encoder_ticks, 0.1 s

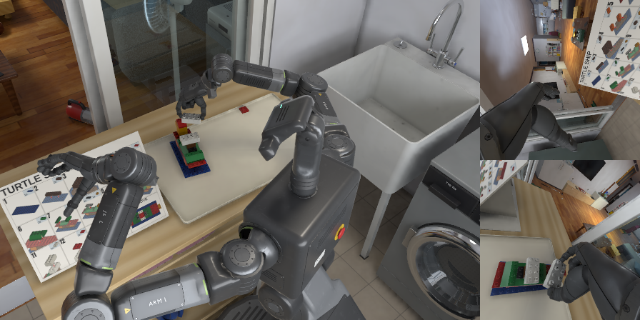R joints 86 50 -68 94 79 -70 11, 560 -213 180, 0 0 -100, 85 52 0, 39, tips 15 10 124, 15 83 125, 7 45 63, -10 42 56, -22 42 51. L joints 98 63 -45 126 52 -110 1, 425 371 412, 37 69 -63, -92 36 -15, 96, tips 15 12 123, 21 -106 124, 4 -106 125, -13 -107 122, -28 -104 102. Torso joints 275. Base. Camera -268 670 1201, 40 -57 -72, -80 -60 4
3025,2616,1269,3115,2948,1251,2177,39,15,10,124,15,83,125,7,45,63,-10,42,56,-22,42,51,3163,2766,1536,3481,2641,799,2060,96,15,12,123,21,-106,124,4,-106,125,-13,-107,122,-28,-104,102,275,0,0,2048

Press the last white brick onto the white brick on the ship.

3010,2588,1288,3077,3076,1244,1934,24,16,28,122,16,65,123,7,45,63,-11,42,56,-21,42,51,3161,2768,1536,3483,2641,801,2062,96,15,12,123,21,-106,124,4,-106,125,-13,-107,122,-28,-104,102,276,0,0,2048
